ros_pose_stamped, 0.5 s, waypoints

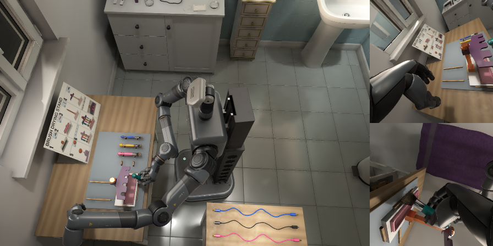R 416 178 118, 91 5 -42, -4 100 4, 20, tips 16 27 124, 25 63 125, 6 64 125, -14 42 57. L 661 374 277, -1 0 -100, -44 90 0, 46, tips 17 -15 124, 26 -78 125, 6 -78 125, -13 -40 66. Base. Camera 204 591 1597, -4 -44 -90, -99 10 -1
right_pose: {position: {x: 0.4164, y: 0.1780, z: 0.1176}, orientation: {x: -0.005, y: 0.842, z: 0.029, w: 0.539}}
right_gripper: {position: 0.0198}
right_thumb: {thumb_x: 0.0165, thumb_y: 0.0271, thumb_z: 0.1236}
right_index: {index_x: 0.0249, index_y: 0.0628, index_z: 0.1253}
right_middle: {middle_x: 0.0056, middle_y: 0.0641, middle_z: 0.1245}
right_ring: {ring_x: -0.0135, ring_y: 0.0424, ring_z: 0.0565}
left_pose: {position: {x: 0.6607, y: 0.3739, z: 0.2768}, orientation: {x: 0.223, y: -0.975, z: 0.001, w: 0.005}}
left_gripper: {position: 0.0460}
left_thumb: {thumb_x: 0.0166, thumb_y: -0.0153, thumb_z: 0.1237}
left_index: {index_x: 0.0264, index_y: -0.0778, index_z: 0.1247}
left_middle: {middle_x: 0.0056, middle_y: -0.0778, middle_z: 0.1247}
left_ring: {ring_x: -0.0131, ring_y: -0.0401, ring_z: 0.0663}
base: {forward: 0.0000, left: 0.0000, turn_left: 0.000}

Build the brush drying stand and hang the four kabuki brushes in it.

right_pose: {position: {x: 0.4490, y: 0.2576, z: 0.1434}, orientation: {x: -0.028, y: 0.736, z: 0.039, w: 0.675}}
right_gripper: {position: 0.0049}
right_thumb: {thumb_x: 0.0176, thumb_y: 0.0408, thumb_z: 0.1206}
right_index: {index_x: 0.0240, index_y: 0.0542, index_z: 0.1228}
right_middle: {middle_x: 0.0056, middle_y: 0.0575, middle_z: 0.1217}
right_ring: {ring_x: -0.0134, ring_y: 0.0424, ring_z: 0.0564}
left_pose: {position: {x: 0.6608, y: 0.3740, z: 0.2767}, orientation: {x: 0.223, y: -0.975, z: 0.001, w: 0.005}}
left_gripper: {position: 0.0462}
left_thumb: {thumb_x: 0.0167, thumb_y: -0.0149, thumb_z: 0.1236}
left_index: {index_x: 0.0266, index_y: -0.0771, index_z: 0.1247}
left_middle: {middle_x: 0.0056, middle_y: -0.0770, middle_z: 0.1246}
left_ring: {ring_x: -0.0134, ring_y: -0.0401, ring_z: 0.0658}
